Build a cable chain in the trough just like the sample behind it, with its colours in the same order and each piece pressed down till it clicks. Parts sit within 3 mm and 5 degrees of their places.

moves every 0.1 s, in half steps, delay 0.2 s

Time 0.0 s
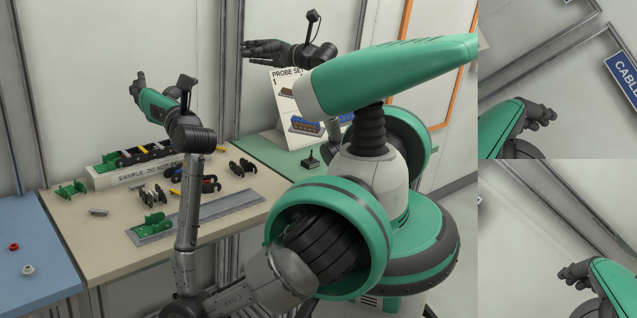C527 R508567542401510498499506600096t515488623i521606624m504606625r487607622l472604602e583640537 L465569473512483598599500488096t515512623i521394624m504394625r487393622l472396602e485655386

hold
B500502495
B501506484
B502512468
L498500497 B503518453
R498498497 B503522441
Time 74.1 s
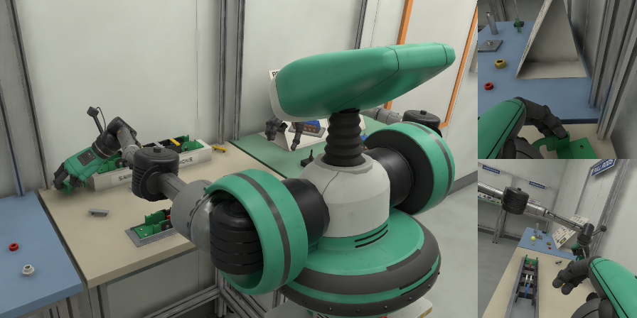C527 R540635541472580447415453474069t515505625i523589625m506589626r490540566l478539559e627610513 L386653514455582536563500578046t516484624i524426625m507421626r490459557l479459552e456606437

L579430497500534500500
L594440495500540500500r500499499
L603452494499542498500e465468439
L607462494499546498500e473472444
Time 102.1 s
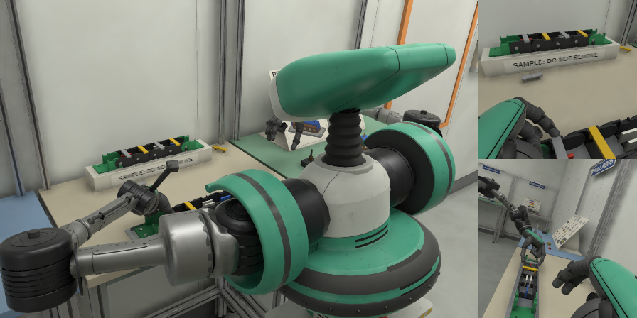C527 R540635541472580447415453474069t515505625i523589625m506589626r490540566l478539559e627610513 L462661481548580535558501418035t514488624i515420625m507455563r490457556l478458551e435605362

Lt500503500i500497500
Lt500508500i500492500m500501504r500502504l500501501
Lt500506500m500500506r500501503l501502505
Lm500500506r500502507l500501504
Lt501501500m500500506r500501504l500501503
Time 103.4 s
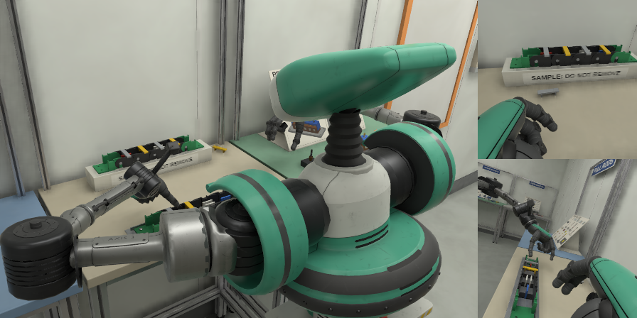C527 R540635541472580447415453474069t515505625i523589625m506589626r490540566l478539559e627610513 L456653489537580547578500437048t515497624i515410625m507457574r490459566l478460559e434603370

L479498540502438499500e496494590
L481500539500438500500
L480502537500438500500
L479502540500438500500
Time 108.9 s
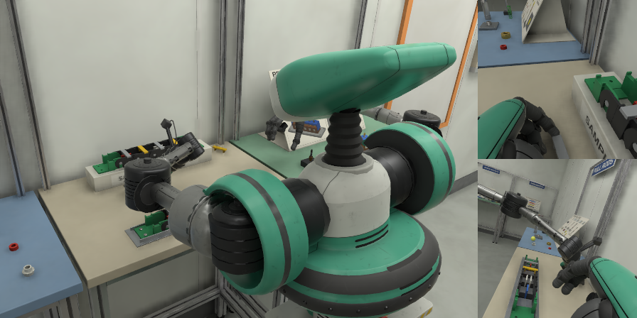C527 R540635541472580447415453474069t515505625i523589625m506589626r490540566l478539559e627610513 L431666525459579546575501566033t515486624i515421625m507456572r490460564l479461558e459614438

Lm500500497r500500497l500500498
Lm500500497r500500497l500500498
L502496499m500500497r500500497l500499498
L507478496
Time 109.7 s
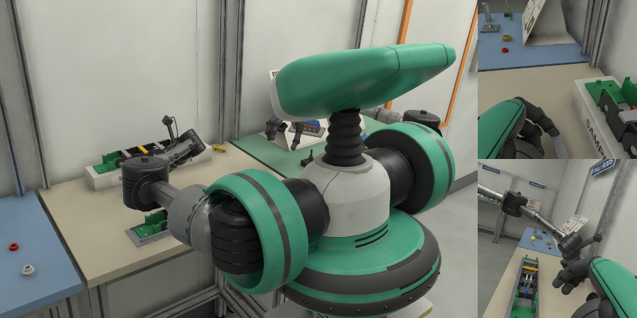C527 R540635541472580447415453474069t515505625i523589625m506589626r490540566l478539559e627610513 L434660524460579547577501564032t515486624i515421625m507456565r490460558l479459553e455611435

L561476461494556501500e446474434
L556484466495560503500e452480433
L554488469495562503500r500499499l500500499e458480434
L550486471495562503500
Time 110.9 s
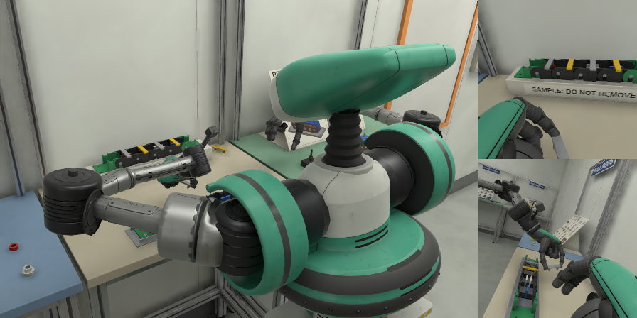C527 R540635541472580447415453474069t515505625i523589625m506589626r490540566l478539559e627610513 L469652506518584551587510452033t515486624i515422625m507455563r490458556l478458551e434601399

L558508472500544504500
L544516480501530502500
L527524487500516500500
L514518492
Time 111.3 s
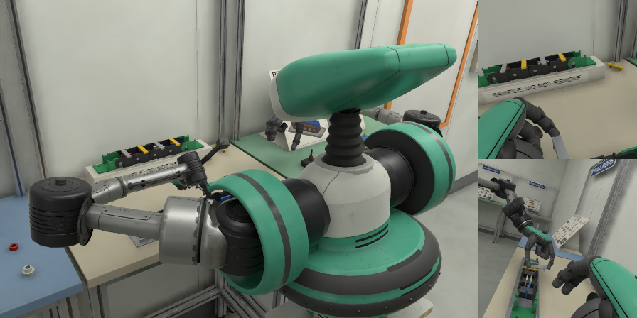C527 R540635541472580447415453474069t515505625i523589625m506589626r490540566l478539559e627610513 L483653498533586540560514421033t515486624i515422625m507455563r490458556l478458551e433601390

L505506497500502500500
hold
hold
hold
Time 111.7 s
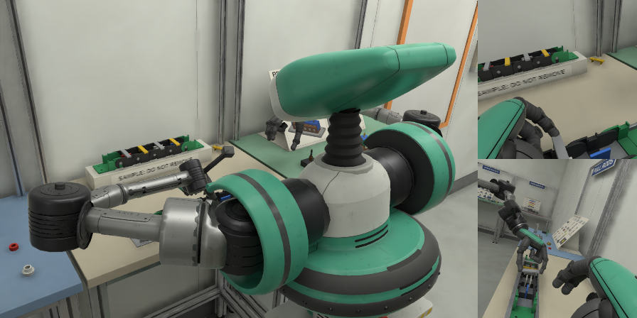C527 R540635541472580447415453474069t515505625i523589625m506589626r490540566l478539559e627610513 L486656497535585538556514418033t515486624i515422625m507455563r490458556l478458551e433602390

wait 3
L499500498
hold
hold
L500498500
L498502501
L498506501
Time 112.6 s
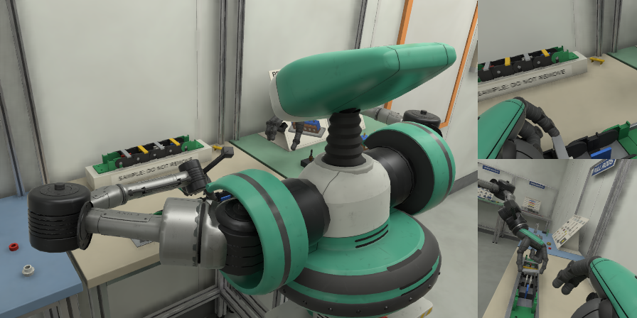C527 R540635541472580447415453474069t515505625i523589625m506589626r490540566l478539559e627610513 L486656497535585538556513418033t515486624i515422625m507455563r490458556l478458551e433602390

L500512500499500498500
L500514500
L502510499498500501500
L504504495498500504500
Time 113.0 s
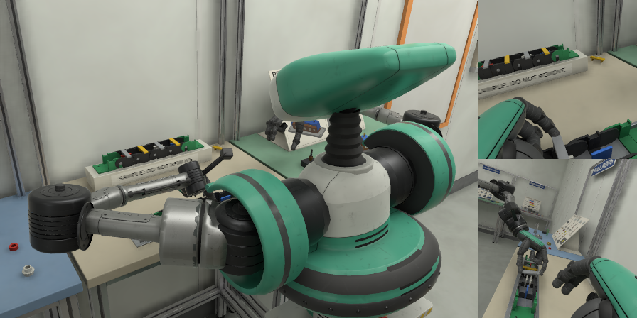C527 R540635541472580447415453474069t515505625i523589625m506589626r490540566l478539559e627610513 L485658497536585538556513418033t515486624i515422625m507455563r490458556l478458551e433603390

L504502495491498508500
L502500499479498512500
L501502502475498509500
L499506503478498501500e508474530
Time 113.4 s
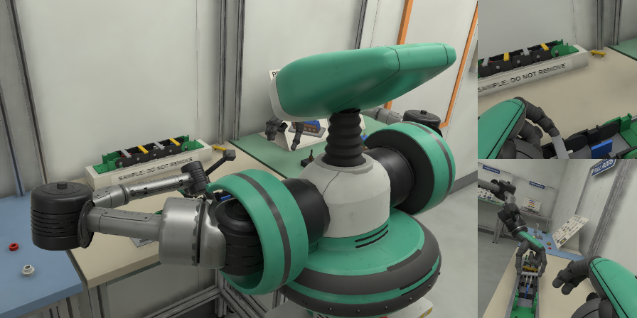C527 R540635541472580447415453474069t515505625i523589625m506589626r490540566l478539559e627610513 L486659496531590532556510418032t515486624i515421625m507455563r490458556l478458551e433601394

L499508503486498496500
L502504503
L501502502504500491500
L498502501514500480500
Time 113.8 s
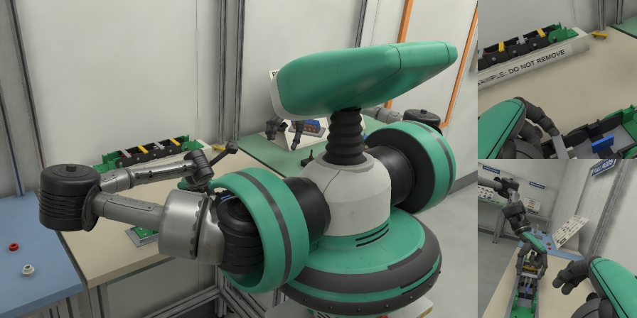C527 R540635541472580447416453474069t515505625i523589625m506589626r490540566l478539559e627610513 L485660497531593522558501418032t515485624i514421625m507455563r490458556l478458551e435598398

L495506499519500473500
L494508497521500472500
L495508496516500479500
L496510498507500489500
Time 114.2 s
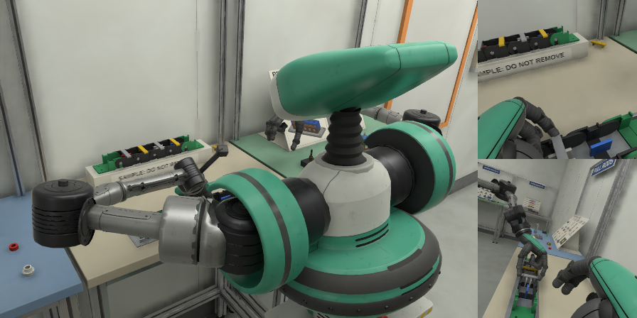C527 R540635541472580447415453474069t515505625i523589625m506589626r490540566l478539559e627610513 L485661497546583532557500418033t514486624i514421625m507455563r490458556l478458551e433604390

L499510498
hold
hold
L500502500
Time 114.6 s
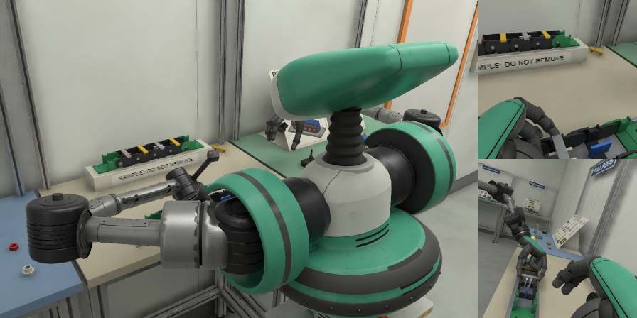C527 R540635541472580447415453474069t515505625i523589625m506589626r490540566l478539559e627610513 L485662497550579535557500418032t516486624i515422625m507455563r490458556l478458551e433606388

L500498500
L500494500t498491500i501508500r500499499
L500494500
L500494500
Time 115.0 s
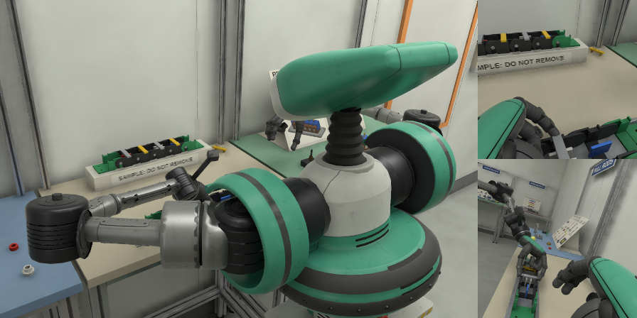C527 R540635541472580447415453474069t515505625i523589625m506589626r490540566l478539559e627610513 L485661497550579535557500418033t515486624i515421625m507455563r490458556l478458551e433606387

hold
hold
hold
L500502500t501493499i501507499
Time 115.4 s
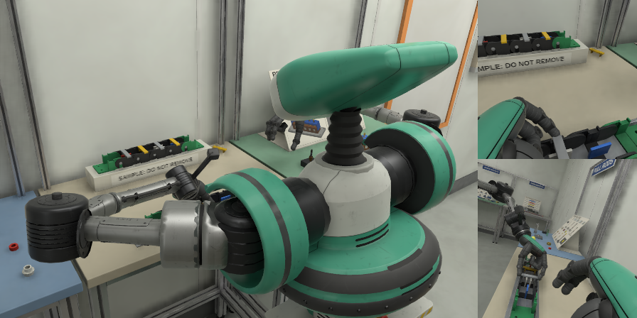C527 R540635541472580447415453474069t515505625i523589625m506589626r490540566l478539559e627610513 L485661497550579535557500418033t514486625i515421626m507455563r490457556l478458551e433605387

L500504500t500498500i500502500
L500500500t500501500i500499500
L500494500t500501500i500498500
L500494500t500502500i500498500
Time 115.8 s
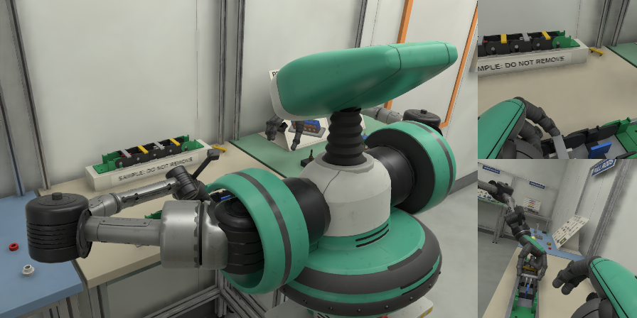C527 R540635541472580447415453474069t515505625i523589625m506589626r490540566l478539559e627610513 L485661497550579535557500418034t514487625i515421626m507455563r490457556l478458551e433605388

Lt500502500i500498500
L502498499t500505500i500495500m500500502r500501501l500501501
Lt501504500i500495500m500501506r500501502
Lt501500500i500500499m500501510r500503507l501503506
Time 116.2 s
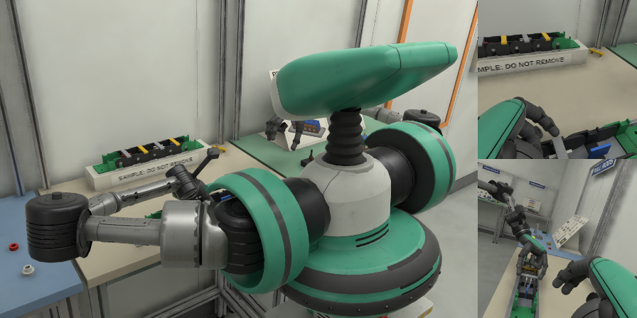C527 R540635541472580447415453474069t515505625i523589625m506589626r490540566l478539559e627610513 L485660497550580535557500418039t514490625i515417626m507455563r490457556l478459551e433605387

Lt501494500i500505500m500501509r500502510l501502508
Lt501490500i500505500
Lt501497499i500505500
Lt500502500i500505500
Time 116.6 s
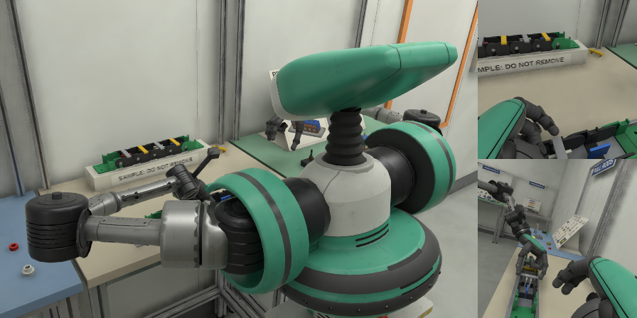C527 R540635541472580447415453474069t515505625i523589625m506589626r490540566l478539559e627610513 L485660497550580535557500418034t515487625i515419625m507457574r490460566l478461559e433605387

Lt500498500i500504500r500500499
Lt500493499i500507499m500500497r500500497l501499498
Lt501490499i501509499
Lm500500497r500500497l501500497
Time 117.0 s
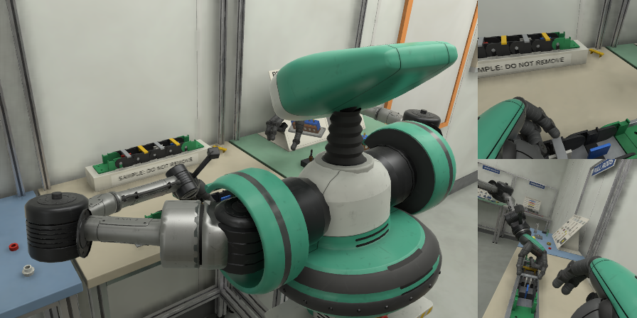C527 R540635541472580447415453474069t515505625i523589625m506589626r490540566l478539559e627610513 L485660497550580535557500418033t515487625i515421625m507457574r490460566l478461559e433605387

Lt500489499i501511499m500500497r500500497l500500498
Lm500500497r500500497l500500498
Lm500500497r500500497l500500498
hold
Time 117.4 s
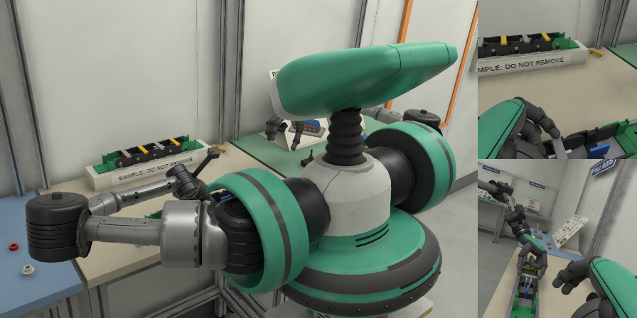C527 R540635541472580447415453474069t515505625i523589625m506589626r490540566l478539559e627610513 L485660497550579535557500418031t515485624i515423625m507457569r490460561l479460555e433605387

Lm500500497r500499497l500499498
L500504500t500493499i500506499m500500497
L498510501t500492499i500505499m500499498l500499498e498500501
L498512501m500499498r500499499e498500501
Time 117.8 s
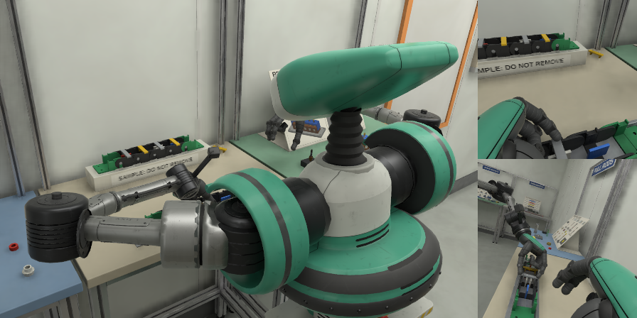C527 R540635541472580447416453474069t515505625i523589625m506589626r490540566l478539559e627610513 L485660497549579535557501418028t515484624i516426625m507457566r490459558l479460553e433605387

L498516501l500499499e499504503
L500518500t501490499i500506500m500499498r500499499l500499499e500504504
Lr499499499e500502504
hold
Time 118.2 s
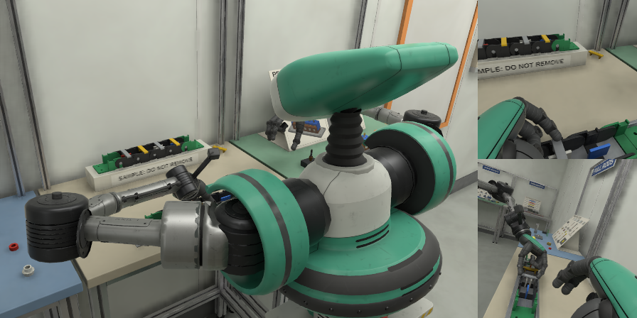C527 R540635541472580447416453474069t515505625i523589625m506589626r490540566l478539559e627610513 L485660497549579536557502418029t516485624i517427625m507455563r490458557l478458552e433605387

Lt500490499i499506499r500499499
hold
L501510502t499492499i498504499
L500498500t500491499i499505500
L500492500t500490499
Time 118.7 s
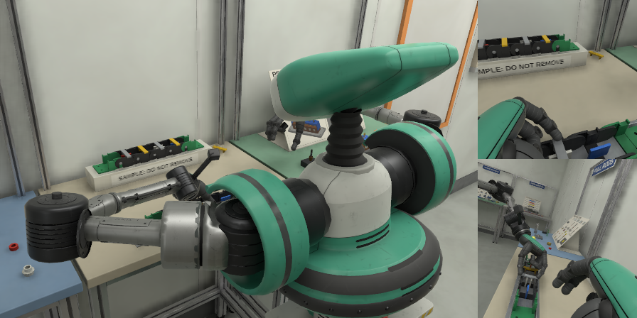C527 R540635541472580447416453474069t515505625i523589625m506589626r490540566l478539559e627610513 L485660497549579536557502418029t516485624i517427625m507455563r490457556l478458551e433605387

L498490501t500489499i500509499
Lt500491499i500508499
L498494501t500493499i500506499m500500501r500500501
Lt500495499i500504499m500501502r500500502l501501502
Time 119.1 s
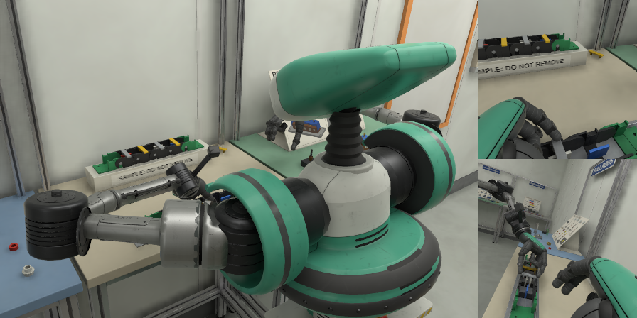C527 R540635541472580447415453474069t515505625i523589625m506589626r490540566l478539559e627610513 L485659497550580535557500418028t516483624i515426625m507455563r490457556l478458551e433604387

Lt499496500i500503500m500501504r500501503l501501503
Lt499497500i500502500m500501504l500500501
L500500500t500498500i500501500m500500501r500500501
L500504500t500499500i500499500m500499497r500500498l500500499
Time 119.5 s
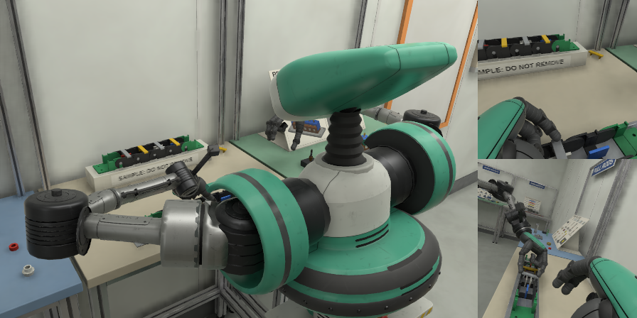C527 R540635541472580447415453474069t515505625i523589625m506589626r490540566l478539559e627610513 L485658497550580535557500418028t515484624i515426626m507456566r490458559l479459553e433604387

L500508500t501500500l500500499
L500510500t500501500i500498500r500499498
L500508500t500502500i500497500
Lt500503500i500495500
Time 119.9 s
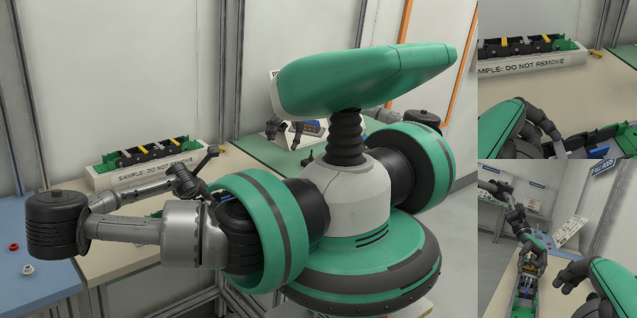C527 R540635541472580447415453474069t515505625i523589625m506589626r490540566l478539559e627610513 L485659497550579535557500418030t516486625i515426625m507455564r490458557l478459552e433604387

Lt500509500i500486500m500501504r500501504l501501502
Lt499507500i499484500m500500506l500501503
Lt499503500m500500506l500500504
Li500499500m500500506r500502504l500500503
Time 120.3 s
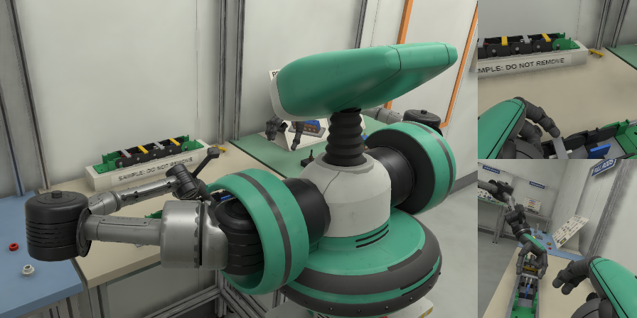C527 R540635541472580447415453474069t515505625i523589625m506589626r490540566l478539559e627610513 L485660497549580535557500418044t515493625i515413626m507456567r490458560l478460554e433605388

Lt500499500i500503500l500500503
L502498499m500501503r500501503
Li500502500r500500503l501501503
hold
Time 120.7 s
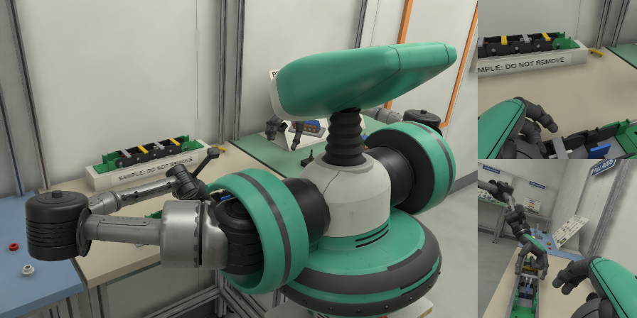C527 R540635541472580447415453474069t515505625i523589625m506589626r490540566l478539559e627610513 L485660497550580535557500418043t515493625i515413625m507456574r491460564l478460558e433604388

hold
Lt500498500i500503500
Lt500493500i500508500
Lt500499500i500501500
Lt500495500i500505500m500500499r499500498l500500499
Lt500499500i500503500m499500500r499500500l500501500
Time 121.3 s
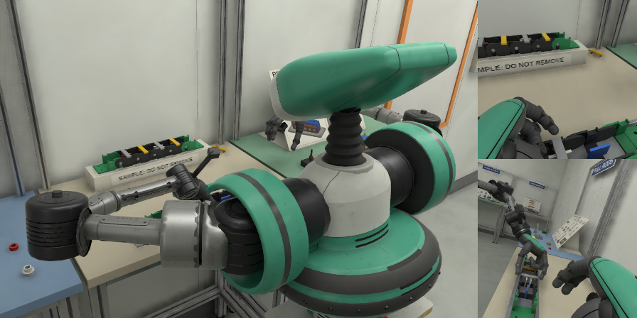C527 R540635541472580447415453474069t515505625i523589625m506589626r490540566l478539559e627610513 L485660497550580535557500418036t515489625i515419625m507457574r491460566l479461560e433604388

Lt500497500i500505500
Lt500497500i500501500m500500501
Lt500500499i500501500
Lt500496499i500505499m500500499r500499499l500499499
Lt501491499i501510499m500500497r500500497l501500497
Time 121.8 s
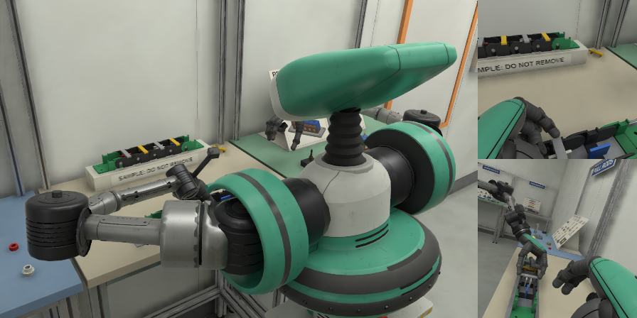C527 R540635541472580447415453474069t515505625i523589625m506589626r490540566l478539559e627610513 L485660497550580535557500418033t515487625i515421626m506457574r490460566l479461560e433604388

Lt501490500i501511499l501500497
Lt500490500i501511499m500500497r500500497l501499497
L502500499t500490499i501511499m500500497r500500497l501499497
Lt500493499i501508499m500500497r500500497
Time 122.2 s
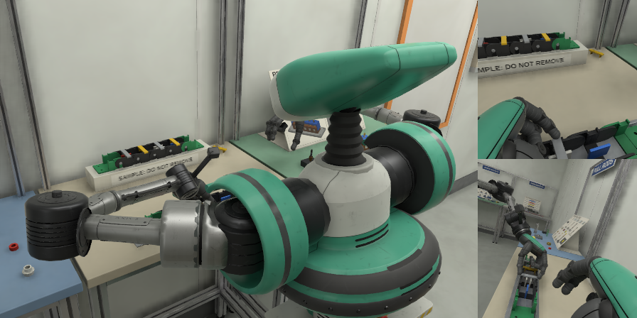C527 R540635541472580447415453474069t515505625i523589625m506589626r490540566l478539559e627610513 L485660497550579535557500418031t515485625i515423625m506457571r490460563l479461557e433604388

Lm500500497r500499497l500500498
Lt500493499i500507499m500500497l500499498
L500506500t500495500i500506500
L500510500t499498500i499504500m500499499r500499499
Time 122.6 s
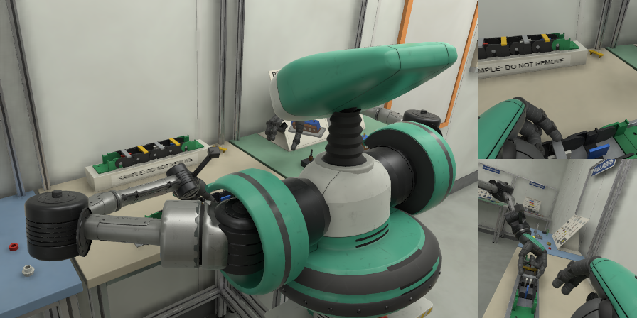C527 R540635541472580447415453474069t515505625i523589625m506589626r490540566l478539559e627610513 L485659497550579535557500418024t516481624i516427625m506457567r490459559l479460554e433604388

L501514497t498500500i499502499m500499501r500499500l500500501
L502518499t498501500i499501499m500500502r500500502l500501502
L502518499t498502500i499500500m500500503r500500503
Lm500500503r500500503l501501502
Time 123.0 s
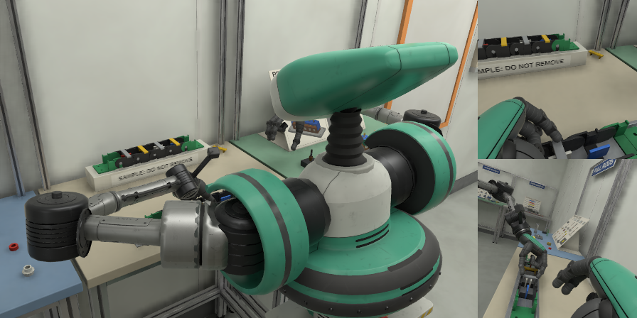C527 R540635541472580447416453474069t515505625i523589625m506589626r490540566l478539559e627610513 L485660497550579536557501418023t517479624i516427625m506456567r490459559l478459554e433605387

Lt498503501m500500503l501500502
Li499500500r500500502
L502514499i499499500m500500502l500500502
L502504499r500501502
L502492499t497504500
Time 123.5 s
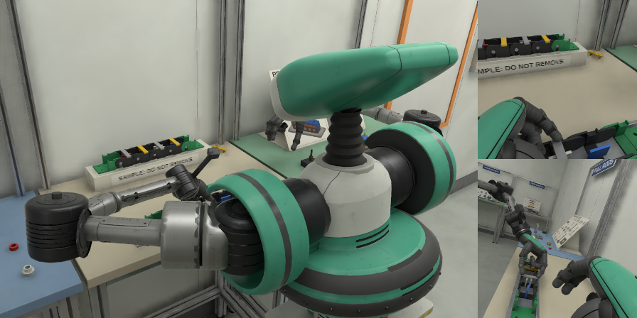C527 R540635541472580447416453474069t515505625i523589625m506589626r490540566l478539559e627610513 L485660497550579536557501418022t518479624i516427625m506456571r490459563l479460557e433605387

L502490499m500500501
L500490500t499501500i500499500
L500494500t500500501i500498500m500500502r500500502l500500501
L500496500
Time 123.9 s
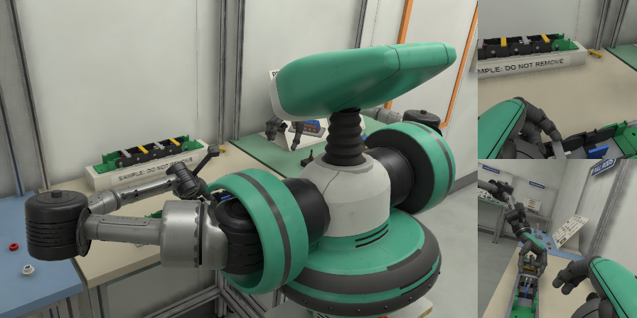C527 R540635541472580447415453474069t515505625i523589625m506589626r490540566l478539559e627610513 L485658497550580535557500418026t515482624i515426625m506456572r490460564l479460558e433604387

hold
Lt500500499l500501501
hold
hold
L500502500t500506500i500494500
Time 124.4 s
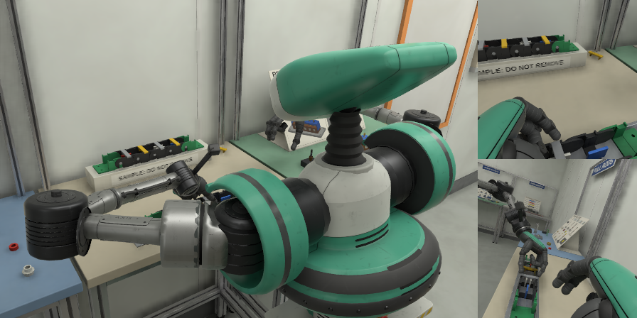C527 R540635541472580447415453474069t515505625i523589625m506589626r490540566l478539559e627610513 L485658497550580535557500418027t515482624i515424625m506456574r490460566l478461560e433604387

L500504500t500512500i500488500
L500504500t500512500i500488500
Li500493500
hold
hold
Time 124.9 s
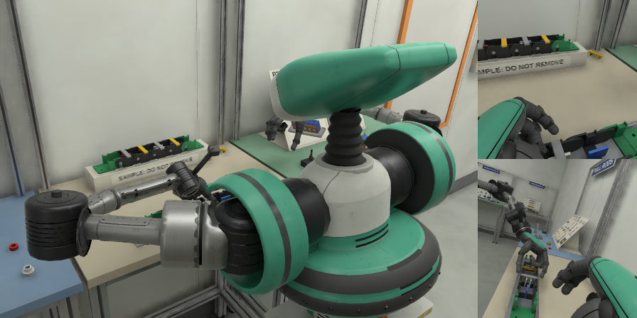C527 R540635541472580447415453474069t515505625i523589625m506589626r490540566l478539559e627610513 L485658497550580535557500418044t515494624i515412625m506456574r490460566l478461560e433604387

hold
Ri500501500m500499499
Rt500496500i498506500m499484495
Rt500490500i495512500m499468481
Rt500486499i494514499m500460460
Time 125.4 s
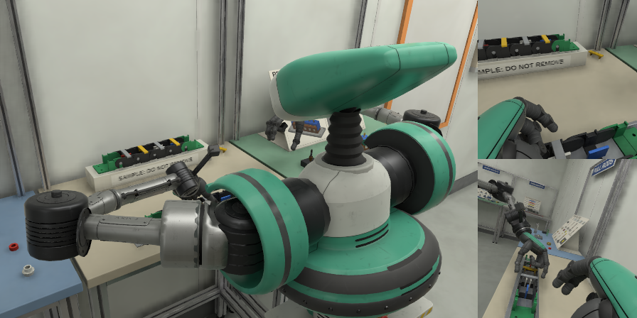C527 R540635541472580447415453474069t515504625i523591626m506583624r490540566l478539559e627610513 L485658497550580535557500418047t515496624i515411625m506456574r490460566l478461560e433604387

Rt500488498i494509498m501474458
hold
hold
Rm500500496
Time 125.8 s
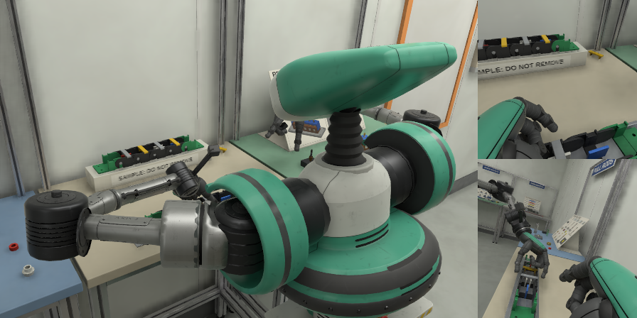C527 R540635541472580447415453474071t515489623i516605624m506544578r490540566l478539559e627610513 L485658497550580535557500418047t515496624i515411625m506456574r490460566l478461560e433604387

Rm500500498
R497500502502502499500t500509502i500497501 L499496498
R483504514506506499500t500514502i500492502 L496478498e499484494
R468508530511512499500t500511501i500489501 L486458496501502502500e500472488
R453512543519520496500t500504500 L465448495504512507500
